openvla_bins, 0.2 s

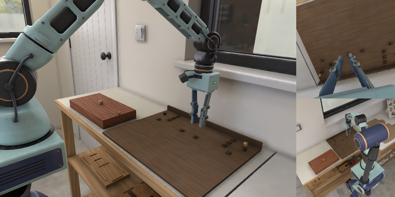R 186 78 798, -2 94 33, -65 -26 71, 24. Base. Camera 433, 1 -94 -34

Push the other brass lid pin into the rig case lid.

162 134 113 128 129 128 44 128 128 128
